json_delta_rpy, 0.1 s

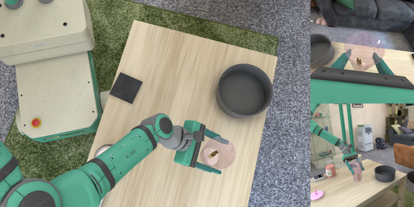R 382 596 609, 37 68 -63, 88 -48 0, 86. Camera 404 383 1591, -23 4 -97, 20 98 0

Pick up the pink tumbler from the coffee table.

{"arm": {"position": {"x": -1.7, "y": 2.1, "z": 1.2}, "rotation": {"roll": 0.0, "pitch": 0.5, "yaw": 0.0}, "grip": 0.64}}
